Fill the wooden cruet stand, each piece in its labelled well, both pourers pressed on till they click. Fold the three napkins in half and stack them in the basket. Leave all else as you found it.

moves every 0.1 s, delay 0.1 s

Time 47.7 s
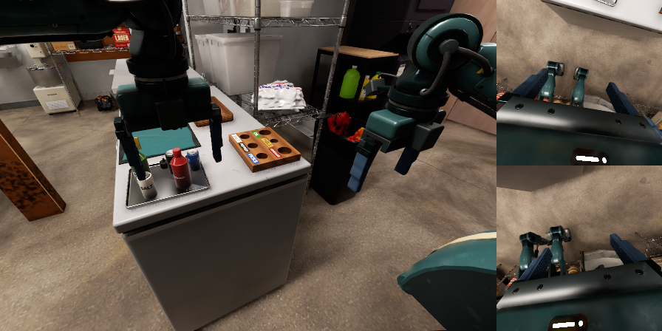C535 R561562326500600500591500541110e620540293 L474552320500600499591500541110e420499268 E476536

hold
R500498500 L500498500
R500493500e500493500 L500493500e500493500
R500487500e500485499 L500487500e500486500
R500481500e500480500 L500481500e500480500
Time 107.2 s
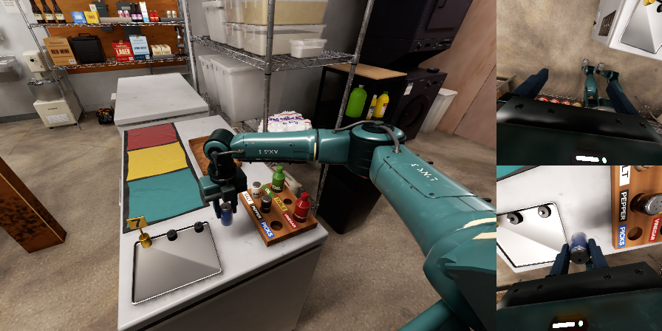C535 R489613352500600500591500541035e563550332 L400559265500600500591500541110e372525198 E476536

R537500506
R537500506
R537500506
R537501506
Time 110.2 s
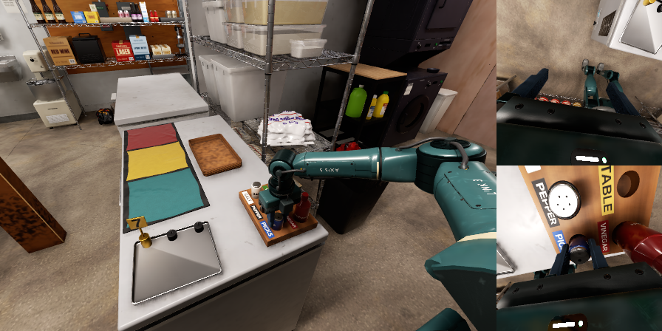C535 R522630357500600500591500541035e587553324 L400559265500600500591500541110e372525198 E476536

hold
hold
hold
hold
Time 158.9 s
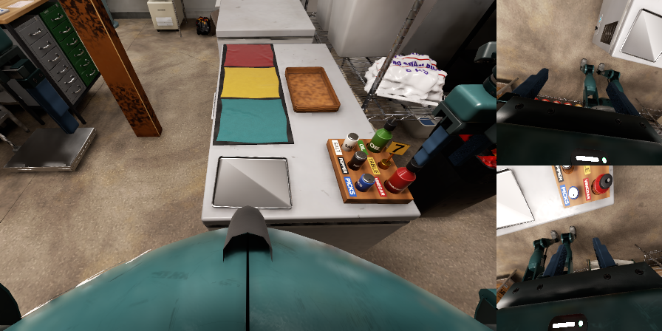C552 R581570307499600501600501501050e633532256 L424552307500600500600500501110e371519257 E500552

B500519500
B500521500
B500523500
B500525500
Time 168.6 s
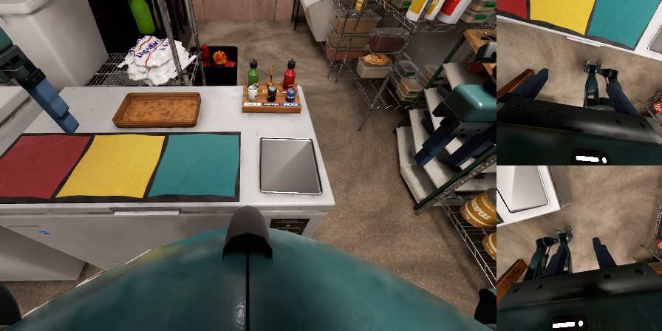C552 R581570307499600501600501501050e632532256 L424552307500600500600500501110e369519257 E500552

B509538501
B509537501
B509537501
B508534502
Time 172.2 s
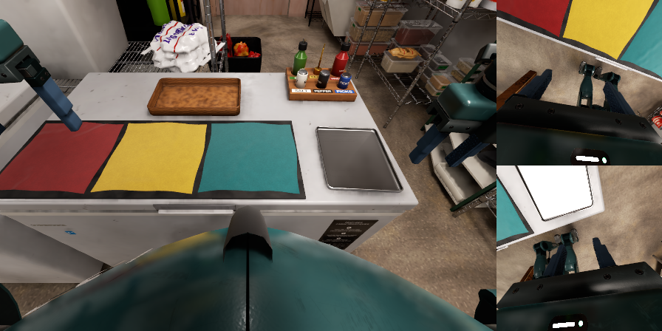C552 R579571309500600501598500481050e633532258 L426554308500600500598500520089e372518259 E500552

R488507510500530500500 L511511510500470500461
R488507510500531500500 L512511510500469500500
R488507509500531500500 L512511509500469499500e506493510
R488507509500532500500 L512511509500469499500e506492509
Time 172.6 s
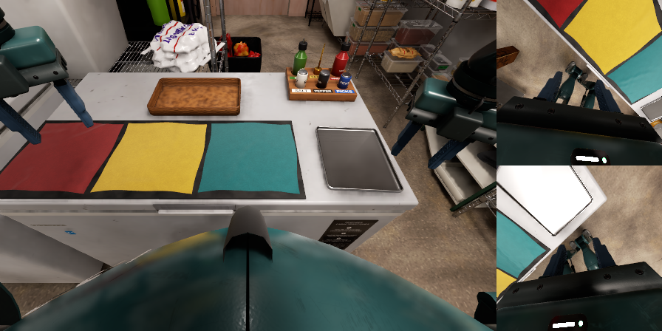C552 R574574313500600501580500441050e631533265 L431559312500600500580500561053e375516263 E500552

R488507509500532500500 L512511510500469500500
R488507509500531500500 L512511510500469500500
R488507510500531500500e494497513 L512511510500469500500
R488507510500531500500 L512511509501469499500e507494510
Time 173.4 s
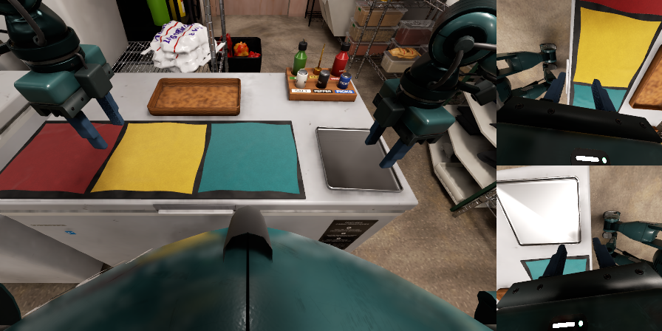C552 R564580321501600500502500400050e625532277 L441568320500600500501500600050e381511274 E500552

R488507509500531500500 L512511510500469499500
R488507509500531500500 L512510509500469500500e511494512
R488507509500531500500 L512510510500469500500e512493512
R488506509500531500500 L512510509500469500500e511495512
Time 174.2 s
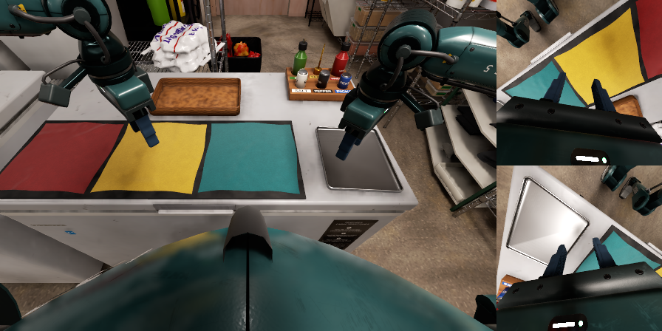C552 R553586328501600500422500437050e617534288 L451577328499600500422499562050e391508285 E500552

R488507509500532500500 L512511509500469499500
R488507509500531500500 L512511510500469500500
R488507509500531500500 L512511510500469500500
R488507510500531500500 L512511509500469500500
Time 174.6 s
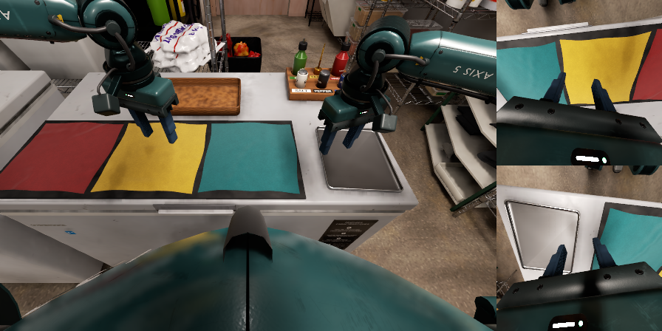C552 R548589332500600499402500479050e612535293 L456582332500600500402500521050e397507290 E500552

R488507510501531500500 L512511509500469500500
R487507509501531500500 L512510509500469500500
R488507509500531500500 L512510509500469499500e516497510
R488507509500531500500 L512510509501469499500
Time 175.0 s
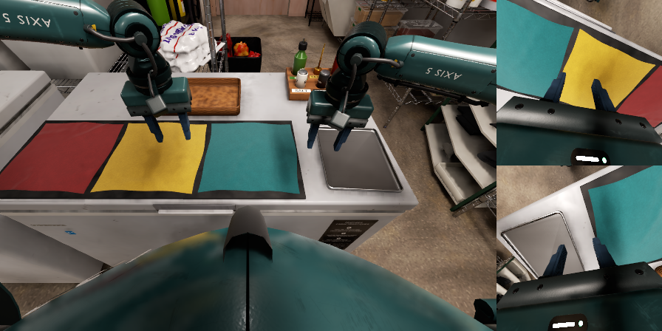C552 R543592336500600499403500524050e607536297 L461587336500600499403500476050e403507295 E500552

R488507509501531500500 L512510510501469500500
R488507509501531500500 L512511510500469500500
R488507510500531500500 L512511510500469500500
R488507510500531500500 L512511509500469500500
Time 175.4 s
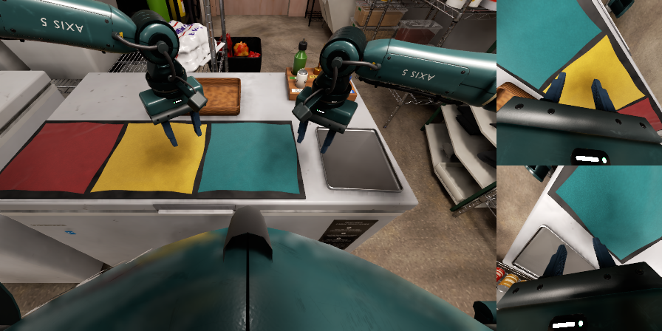C552 R538595340500600500423500564050e602538301 L466591340500600500423500436050e410507299 E500552

R488507510500532500500e489500507 L512511509500469500500
R488507509501531500500 L512511509500469499500
R488506509501531500500 L512511510500469499500
R488507509500531500500 L511510510500470500500e512510508
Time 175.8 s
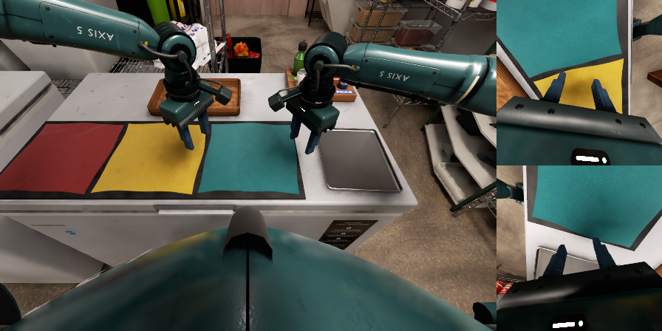C552 R533598344500600500460500592050e597540304 L471596344500600500460500408050e417509303 E500552

R489506509500528501500 L510509508500472500500e510511507
R490505507500524500500 L509509507500476500500e510508506
R493503505501518500500 L507506506501482500500
R495503504500513500500 L505504504500487500500
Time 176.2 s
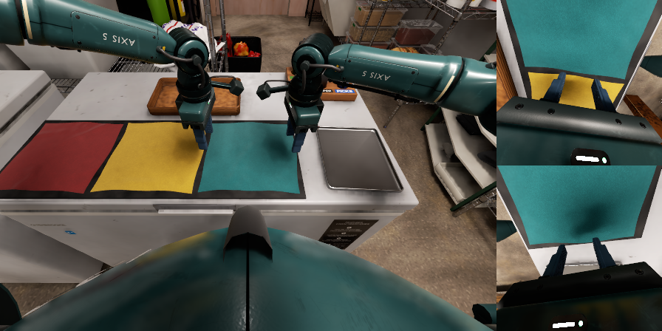C552 R529600347500600500494500600050e592541306 L475599347500600500494500400050e421511306 E500552

R498502502500507500500 L503502502500493500500
hold
hold
hold
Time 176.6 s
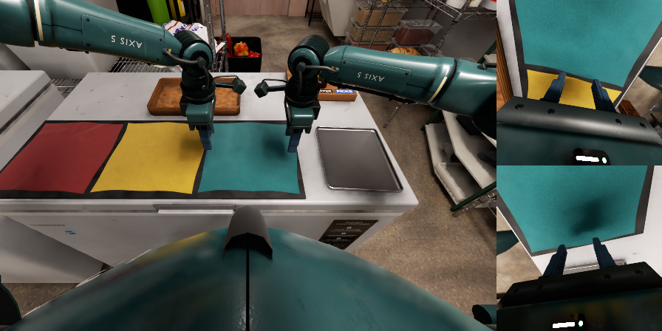C552 R528600348500600500500500600050e591541307 L476600348500600500500500400050e422512306 E500552

R500503500 L500503500
R501506500 L500506500
R501510500 L501510500
R501511500 L501512500500501500500
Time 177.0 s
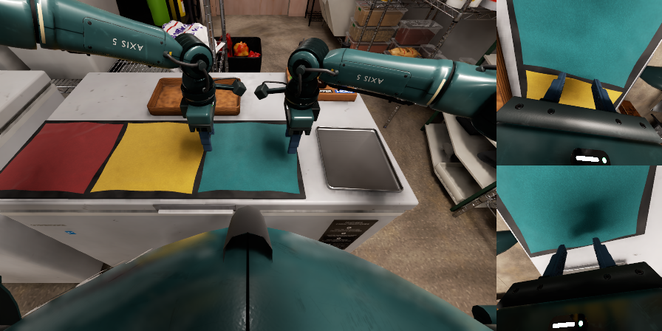C552 R528602348500600500500500600050e592542307 L476602348500600500500500400050e423513307 E500552

R501513499 L501514500
R501513499 L501514501
R502513500500501501500 L502514500
R502512500 L502513500
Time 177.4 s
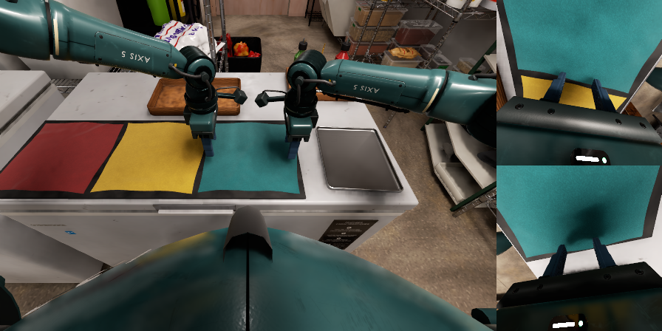C552 R529608347500600500501500600050e592545306 L477608348500600500499500400050e424516308 E500552

R501511500 L501511500
R500509500 L500510500
R500507500 L499508500
R500505500 L500506501
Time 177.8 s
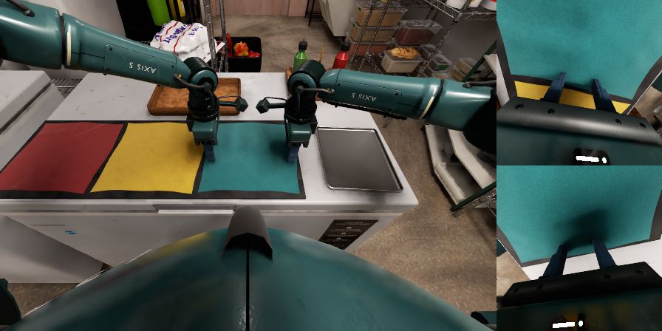C552 R529611347499600500501500600050e592547306 L477612348500600500499500400050e425519309 E500552

R500504500
hold
hold
R500503500 L500502500
R500502500
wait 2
R500502500500500500490 L500503500500500499490
R500502500500500500490 L500503500500500499490
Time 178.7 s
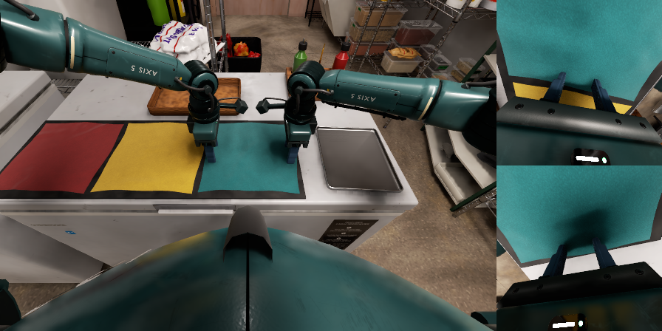C552 R529611348499600500501500600050e592547306 L477613348500600500499500400050e425519309 E500552

R500502500500500500490 L500502500500500500490
R500502500500500500495 L500503501500500500495
hold
hold
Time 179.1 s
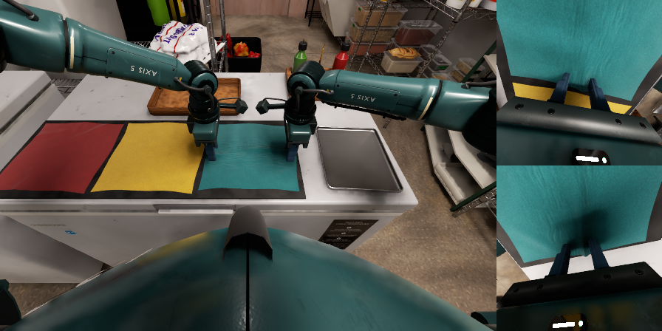C552 R529611347499600500501500600036e592547306 L477613348500600500499500400036e425519309 E500552

hold
hold
R500502501500500500490 L500502500501501500490
R500502501500500500490 L500502500501501500490
R500502500500500500494 L499503501500500500494
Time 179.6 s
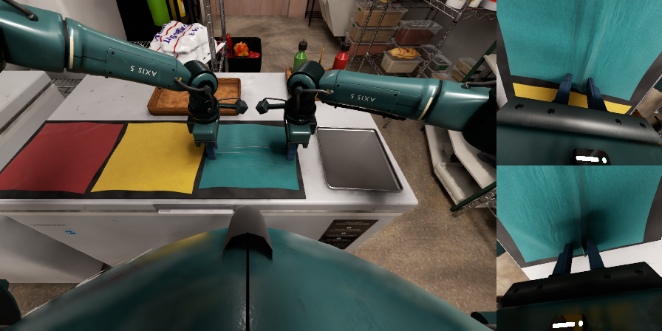C552 R529611348499600500501500600026e592547306 L477613348500600500498500400026e425519309 E500552

hold
hold
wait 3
R500502500500500500490 L499502501500500500490
R500502500500500500490 L499502501500500500490
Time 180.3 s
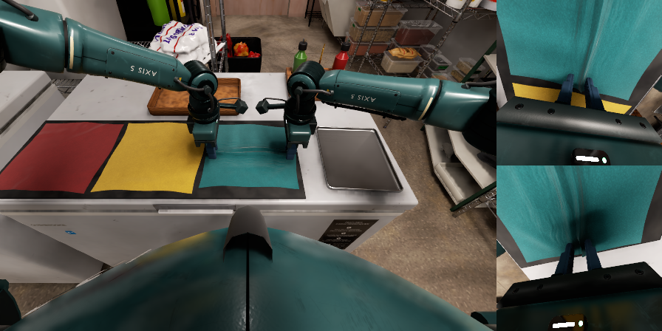C552 R529611348499600501501500600022e592547306 L477613348500600500498500400022e425519309 E500552

R500502500499500500490 L500503501501500500491
R501502500499500500493 L500502500501500500494
R501502500500500500494 L499502501500500500500
R501502500500500499494 L499503502500500500495
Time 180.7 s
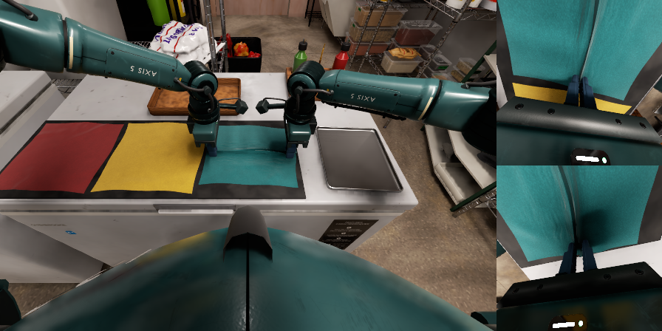C552 R529611348499600500501500600008e592547306 L477613348500600500498500400004e425519309 E500552

hold
R500502500
hold
hold
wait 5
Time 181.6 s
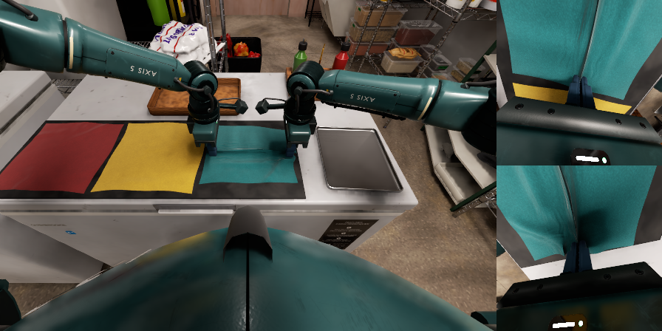C552 R529611348500600501501499600002e592547306 L477613348500600500498500400002e425519309 E500552

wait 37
R500498500 L499498501
R500493500 L499493501
R500486500 L499486500
R501481500 L500482500
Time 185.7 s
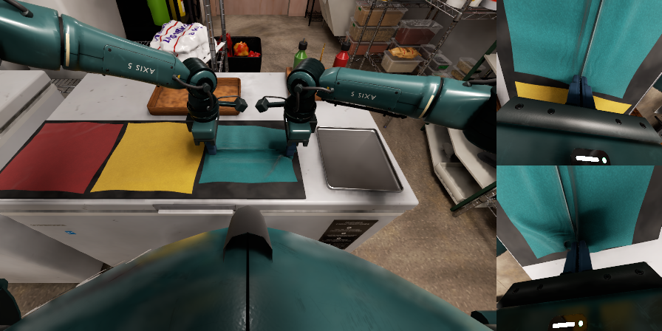C552 R529608347500600500501500600002e592545306 L477610348500600500498500400002e424517308 E500552

R501480500 L500481500
R500481500 L500481500
R500481500 L500480500
R500480500 L499480499
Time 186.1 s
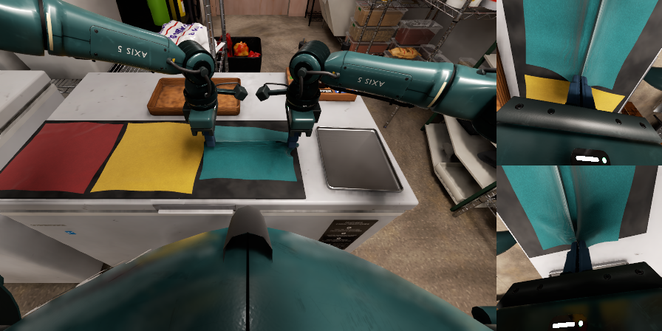C552 R529600347500600500501500600002e592541306 L477602348500600500498500400002e423513307 E500552

R501480500 L499481500
R500481500499500500500 L499482500
R500481500 L500481500
R500481500e501488500 L500480500
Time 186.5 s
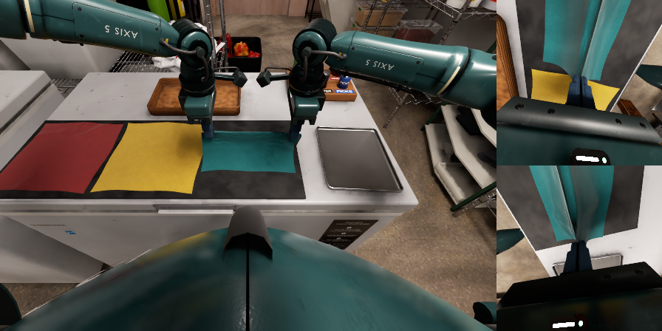C552 R529592347500600500501500600002e592538307 L477594348500600500498500400002e421509305 E500552

R501480500 L500480500
R501481500 L500481500
R500481500 L500481500
R500481501 L499481500
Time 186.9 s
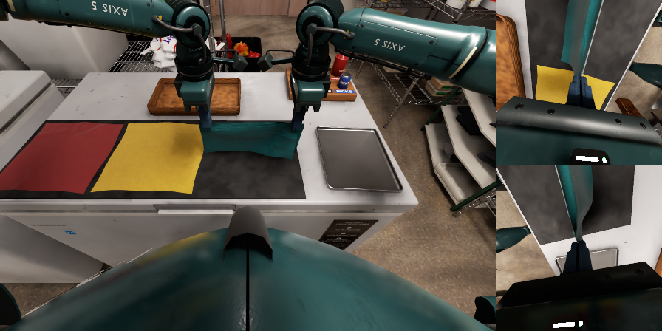C552 R529584347500600500501500600002e592533307 L477585348500600500498500400002e421505303 E500552

R500482500 L499483500
R500485500 L499485500
R500489500 L500489500
R500492500 L500492500
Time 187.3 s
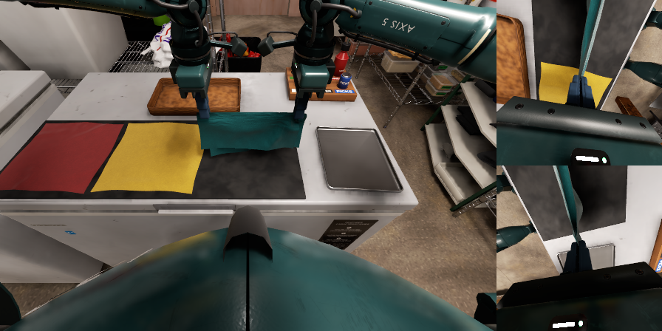C552 R529577347500600500501500600002e592530307 L477579348500600500498500400002e420503302 E500552

hold
hold
hold
hold
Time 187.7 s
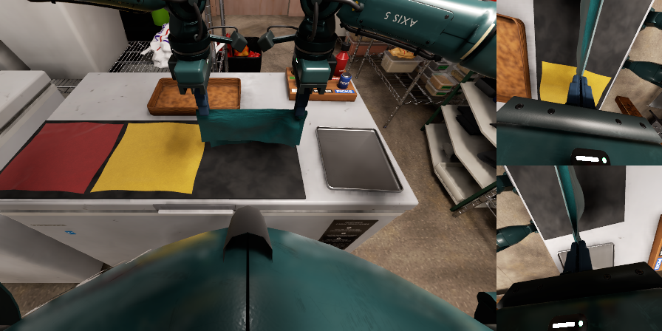C552 R529576347500600499501501600002e592530307 L477578348500600500498500400002e420502302 E500552

L500500500
hold
hold
B500501500
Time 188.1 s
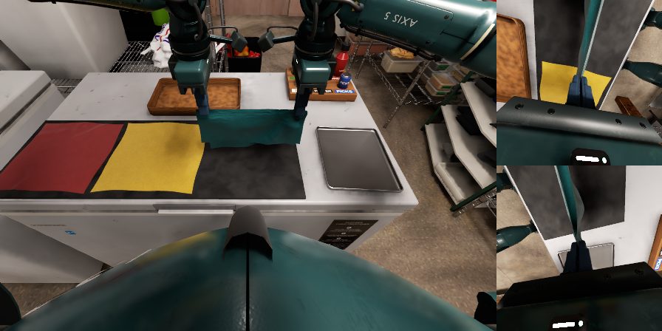C552 R529576347500600499501501600002e592530307 L477578348500600500498500400002e420502302 E500552

B500505500
B500511500
B500518500
B500524500
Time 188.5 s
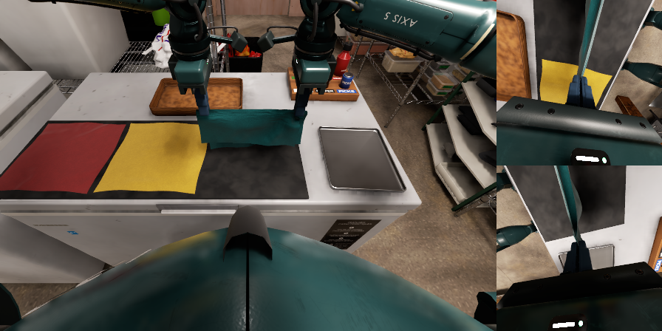C552 R529576347500600499501501600002e592530307 L477578348500600500498500400002e420502302 E500552

B500528500
B500532501
B500534501
B500536500
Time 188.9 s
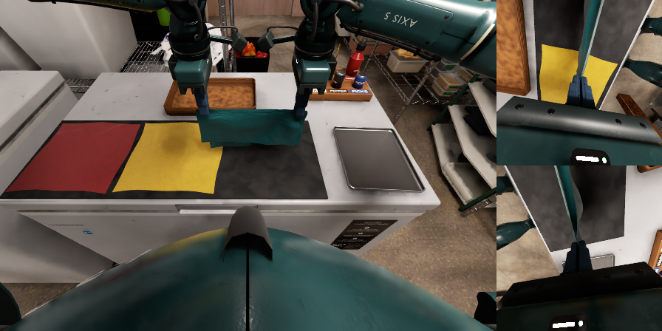C552 R529576347500600499501501600002e592530307 L477578348500600500498500400002e420502302 E500552

B500537500
R501500500 B500536500
B500534500
B500531500
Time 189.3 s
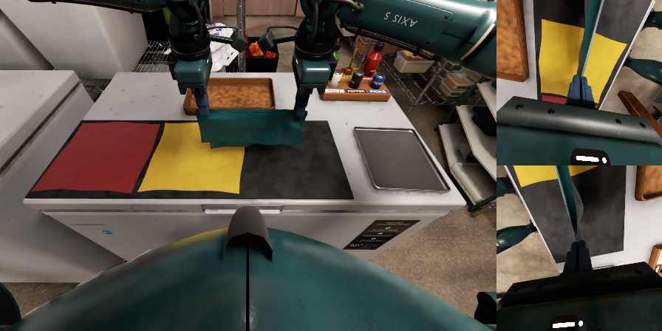C552 R529576347500600499501501600002e592530307 L477578348500600500498500400002e420502302 E500552

B500528501
B500523501
B500517500
B500511500
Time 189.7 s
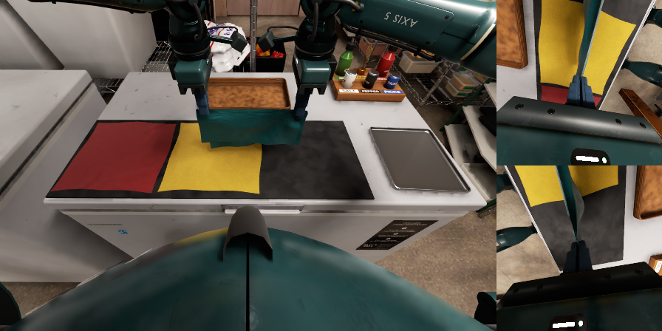C552 R529576347500600499501501600002e592530307 L477578348501600500498500400002e420502302 E500552

B500505500
hold
hold
hold
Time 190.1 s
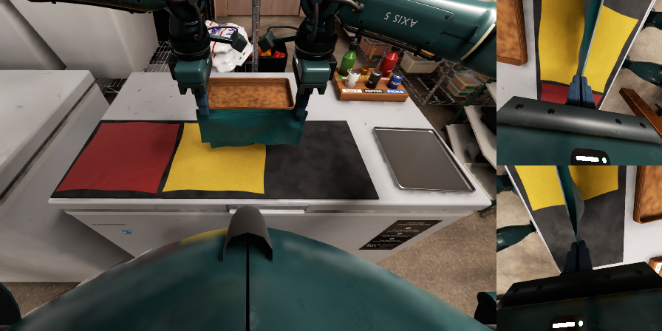C552 R529576347500600499501501600002e592530307 L477578348500600500498500400002e420502302 E500552

hold
hold
L500500500
R500500502 L500500502
R500498507502500500500 L499498507502500500500
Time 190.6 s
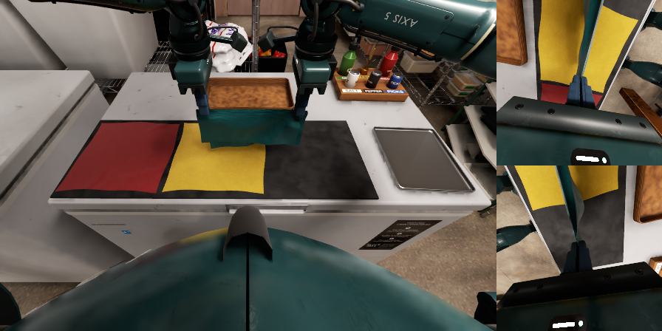C552 R529576348500600499501501600002e592530307 L477578348500600500498500400002e420503302 E500552

R499496513505500500500 L499496513505500500500
R498494519507500500500 L498494519507499500500
R498493524509500499500 L497493523508499500500
R498493526509499499500 L497493525509500500500
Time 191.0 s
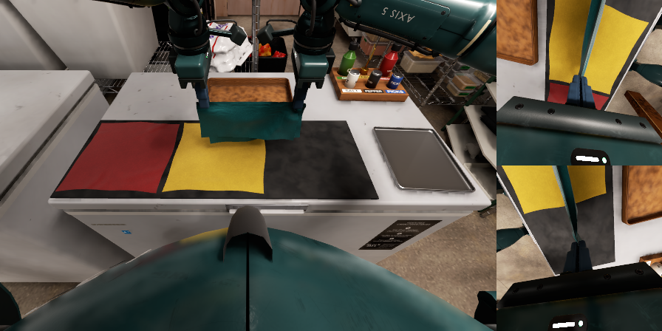C552 R528574355500600509501491600002e590528307 L476576355500600509499509400002e421502302 E500552

R499494526508499500500 L498494526509500500500
R499496525508500500500 L498495525507499501500
R499497525508500500500 L498497525507499501500
R499497524509500500500 L498498524509500500500
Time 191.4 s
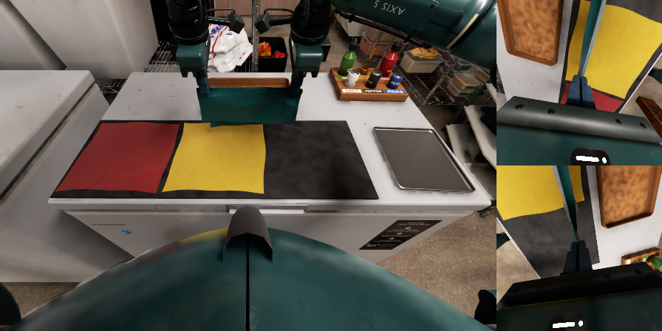C552 R527572366500598520500480598002e587528309 L475574366500598520500520402002e423503303 E500552

R500498523510500500500 L499498523511500500500
R500499524511500499500 L499498524511500500500
R500500526511500499500 L499499525511500500500
R500500526511500500500 L499500526511500500500
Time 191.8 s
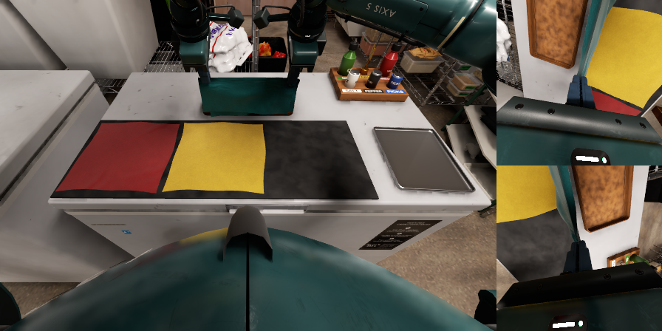C552 R527571376500594534500466594002e585528309 L475573376500594535500535406002e425503304 E500552

R500500526511500500500 L499500526511500500500
R500500526511500500500 L499500527510500500500
R500500527510500500500 L498500527510499500500
R500500527510500500500 L498500527510499500500
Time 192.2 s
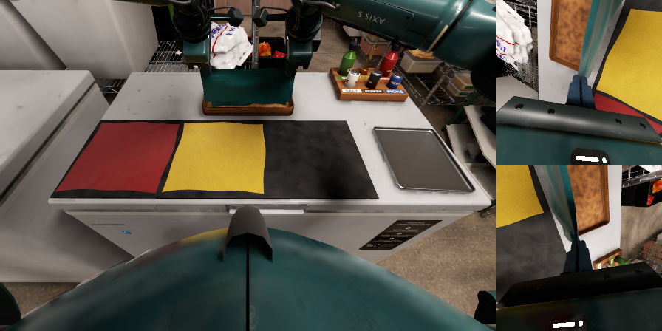C552 R527571387500588548500452588002e583529310 L475573388500588548500548412002e427506305 E500552

R501500526510500499500 L499500526511500500500
R501500526511500499500 L499500526511500500500
R500500526511500500500 L499500526511500500500e504512505
R500501525511500500500 L498501525511500500500e502513505
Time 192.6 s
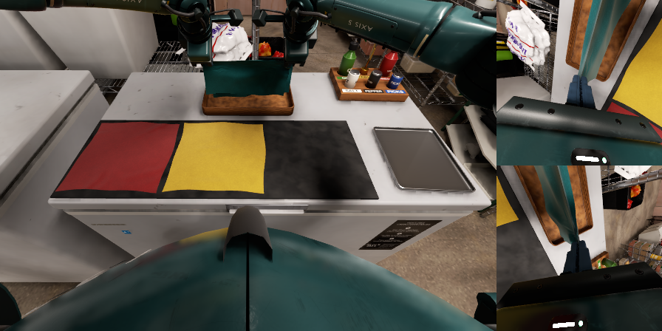C552 R526571398500580561500439580002e579531311 L475573399500579561500561421002e430509308 E500552

R500502524511500500500 L498501524511500500500e502515506
R501502523510500500500 L498502523509499500500e503516505
R501503523508501500500 L498504523508499500500e507517506
R500505524507501500500 L498505524508499500500
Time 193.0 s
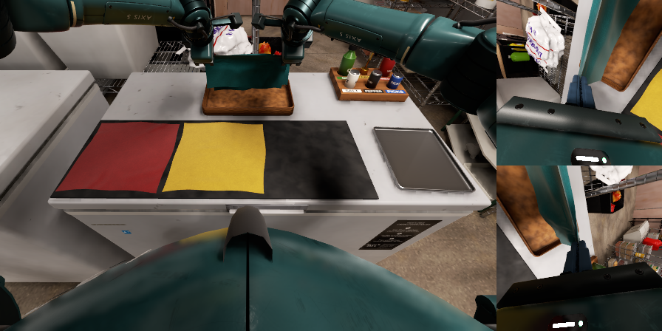C552 R526572408500571571500429571002e576533312 L474574408500571571500571429002e431516310 E500552

R501507524507500500500 L498506524507500500500
R501508523507500500500 L498507524507500500500e511521506
R501508522507500499500 L499508523507499500500e511525505
R501508520507500499500 L498508520507499501500e512521504
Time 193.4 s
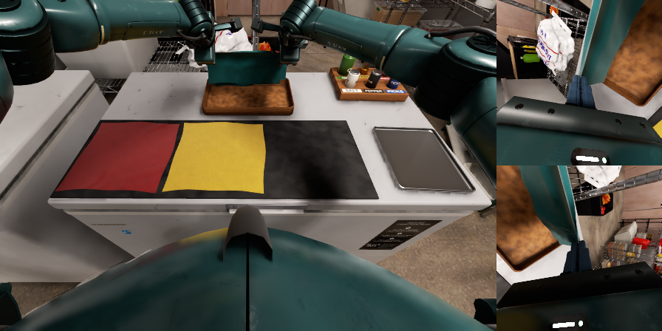C552 R526575418500563577500423563002e569537314 L474577418501563577500577437002e436525312 E500552

R501507517506501500500 L498506517506500500500
R501505513505501500500 L498504513505500500500
R500503508 L499503509
R501502504502500500500 L499501505502499500500
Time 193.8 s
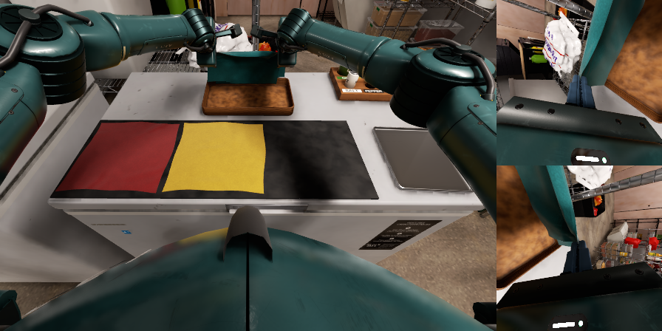C552 R526577424501558582500418558002e563540314 L474579424500558581500581442002e441530313 E500552

hold
hold
R500500500
hold
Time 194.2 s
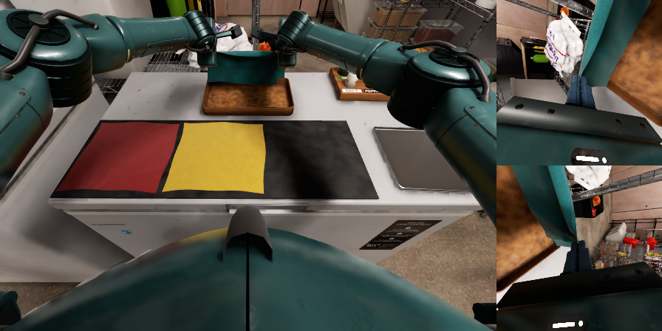C552 R526577424500557582500418557002e563540314 L474579424500557582500582443002e441530313 E500552

hold
hold
hold
hold
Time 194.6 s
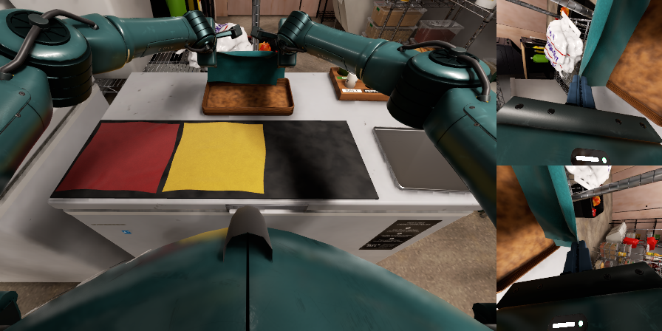C552 R526577424500557582500418557002e563540314 L474579424500557582500582443002e441530313 E500552

hold
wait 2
R501503500 L501503500
R502506500499500500500 L501506500
R503509500 L502510500499500500500
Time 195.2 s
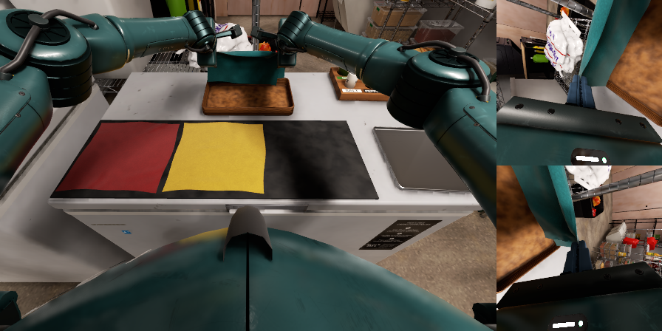C552 R526578424500557582500418557002e563541314 L474580424500557582500582443002e442531313 E500552

R503510500499500500500 L502511500
R503512499499500500500 L503511499499500500500
R503512497498500500500 L502512497499500501500
R502511494497500500500 L501511495498500500500
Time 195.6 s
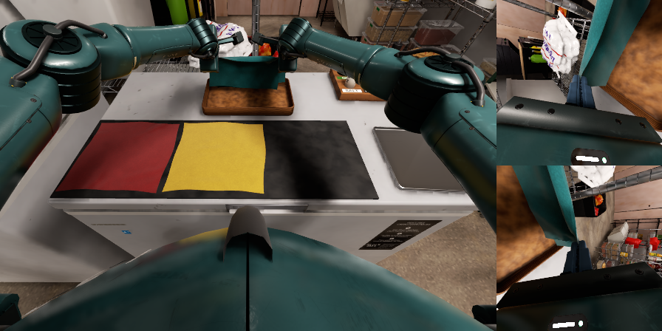C552 R527583424500559581500419559002e563543314 L475584424500559581500581441002e443534313 E500552

R501510492496500500500 L501510493496500500500
R501509491496500500500 L500509491496500500500
R501509491497500500500 L500509491496500500500
R500509491497500500500 L500509491497500500500
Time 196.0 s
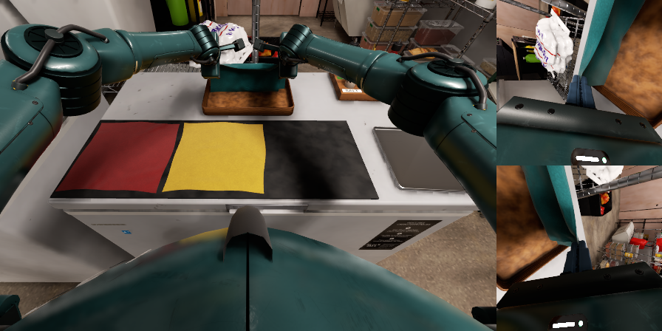C552 R528587421500563578500422563002e566544313 L475589421500562578500578438002e441534313 E500552

R501510491496501500500 L500510491496500500500
R501509491496501500500 L500509491496500500500
R500509491496500500500 L500509491496500500500
R500510491497500500500 L500509491497500500500
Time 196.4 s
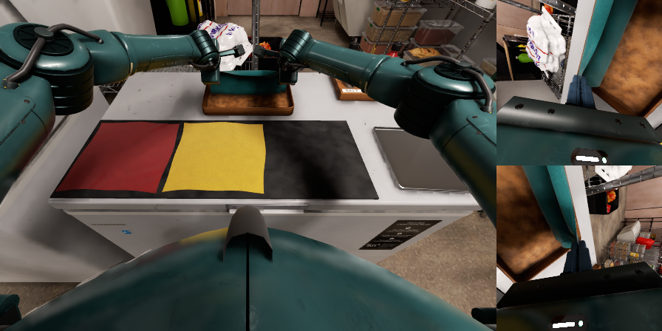C552 R528591417500567574500426567002e569545313 L475592417500567574500574433002e439534313 E500552

R500510491497500500500 L500510491497500500500
R501510491496500500500 L500509491497500501500
R500509491496500500500e504499499 L500510491496500501500
R500509491496500500500e503498500 L500509491496500500500
